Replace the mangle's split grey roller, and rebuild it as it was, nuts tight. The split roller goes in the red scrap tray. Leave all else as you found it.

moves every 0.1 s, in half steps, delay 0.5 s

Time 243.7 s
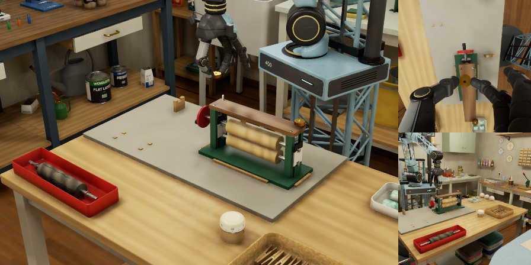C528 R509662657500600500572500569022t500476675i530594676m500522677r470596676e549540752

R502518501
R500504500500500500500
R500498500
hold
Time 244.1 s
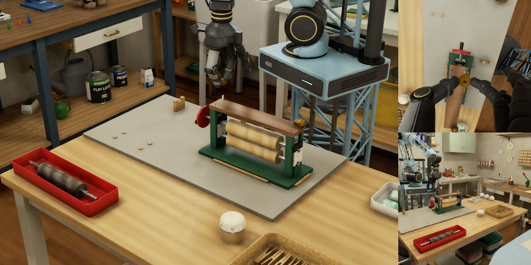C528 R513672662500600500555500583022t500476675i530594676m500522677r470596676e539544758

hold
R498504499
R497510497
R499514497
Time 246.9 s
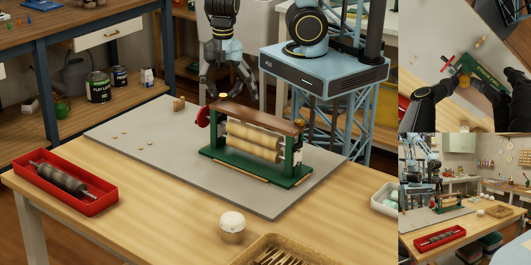C528 R513682662500600500600500496022t500476675i530594676m500521677r470595676e547541746

R517498517t500502499m500503500
R521498529t500504499m500503500
R532500529500500500500t500503498i500504498m500505500r500504498
R538502519t500503498m500505500
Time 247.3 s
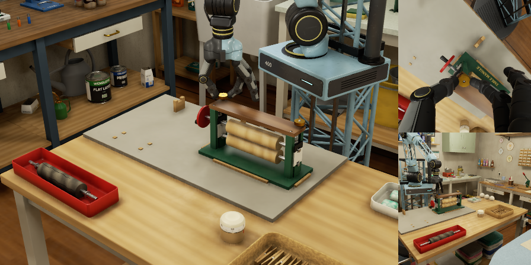C528 R514681662500600500600500496023t500473676i530594676m500520677r470595676e548541746

R540502500
R540500485
R530500471t500503499
R518500460
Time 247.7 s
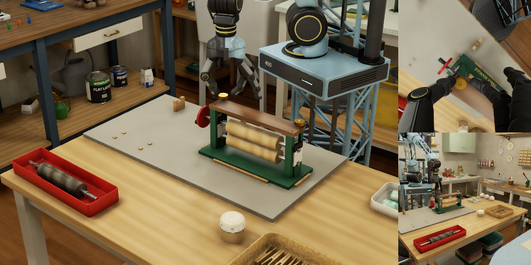C528 R516681665500600500600500496031t500468676i530594676m500522677r470595676e553539748

R500500455
R487500461i500502499r500502499
R475500471t500498501i500510495m500501500r500510495
R464500482
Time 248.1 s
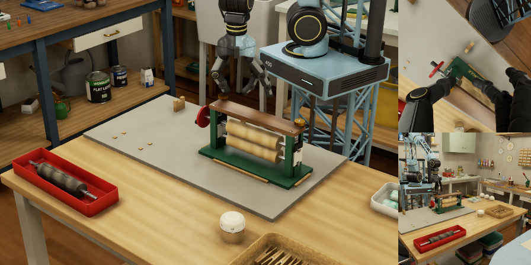C528 R524681667500600500600500495034t500469675i530598674m500527677r470598675e560537747

R460500500t500494502
R462500515t500493503
R471502532t500492503
R482504542t500492503
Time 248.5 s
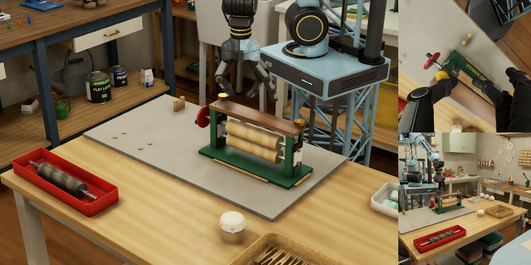C528 R525681659500600500600500496030t500473674i530598674m500527677r470599674e553539744

R499506547t500494502
R514506542t500497501
R527502532
R535500520t500503499
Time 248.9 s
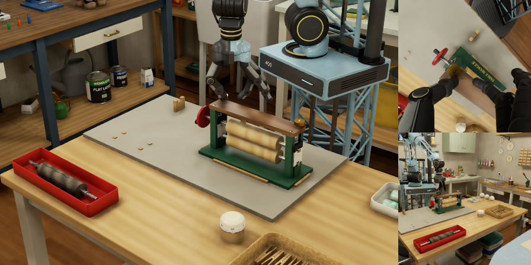C528 R518681657500600500600500497030t500474674i530607669m500528677r470608670e547541744

R540500502t500505499
R539500487t500506499
R530500471t500507498
R518502458t500507498
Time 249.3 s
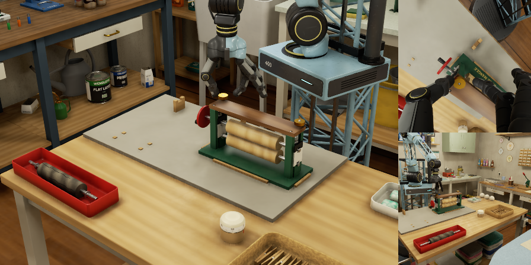C528 R517681665500600500600500496040t500464677i530607669m500528677r470608670e553539747

R499502452
R485500460t500501500
R475500471
R467500481t500497501
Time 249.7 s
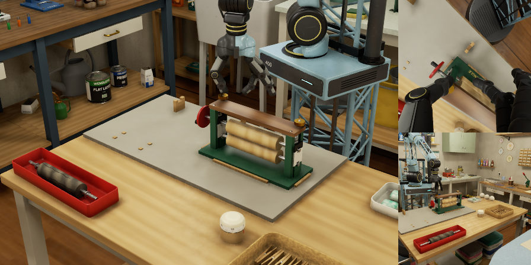C528 R525681667500600500600500495038t500467676i530607669m500528677r470608670e560537747

R462500498
R462500515t500494502
R471502532t500492502
R482504542t500491502
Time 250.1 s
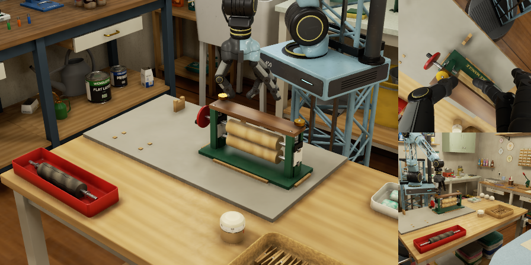C528 R525681659500600500600500496031t500474674i530607669m500528677r470608670e553539744

R499506547t500493502
R513506544t500496501
R526504533t500499501
R535502522t500502500
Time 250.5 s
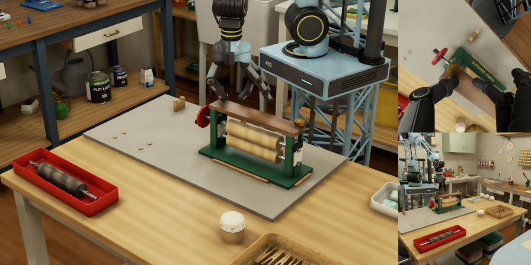C528 R517681657500600500600500497030t500475674i530607669m500528677r470608670e548541745

R540500502t500504500
R539500487t500506499
R530500471t500507499
R518502458t500507499e466510489
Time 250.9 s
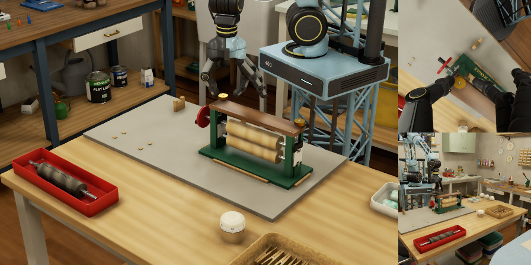C528 R516681665500600499600500496040t500465676i530607669m500528677r470608670e553539747

R502502449t500504499e451514488
R488500459
R475500471t500498500
R464500482t500497501
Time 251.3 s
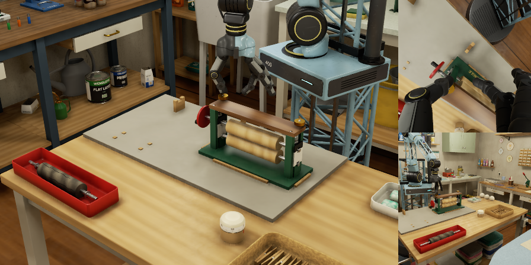C528 R525681667500600500600500495038t500466676i530607669m500528677r470608670e559537747

R460500500t500494502
R462500515t500493502
R473502532t500491502
R484504541t500491502
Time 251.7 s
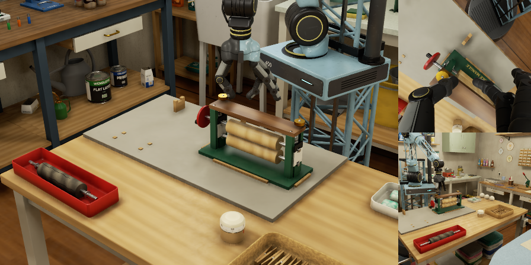C528 R525681658500600500600500496030t500475674i530607669m500528677r470608670e550540744

R500506545t500493502
R512506541
R527504532
R536502522t500502500
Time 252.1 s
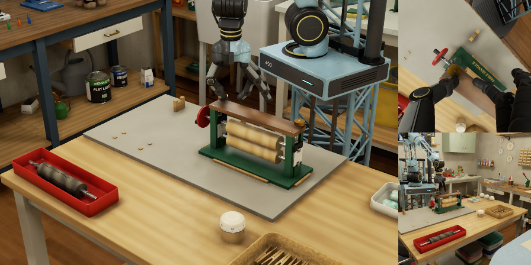C528 R518681657500600500600500497029t500475674i530607669m500528677r470608670e546541744

R539500504t500504499
R539500487t500506499
R528500470t500507499
R518500458t500507499
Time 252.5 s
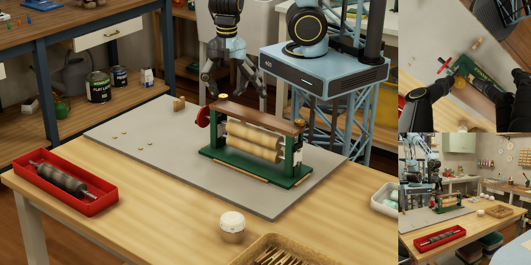C528 R517682666500600500600500496040t500464677i530607669m500528677r470608670e554539748

R500500451
R486500458
R475502471t500498500
R466502483
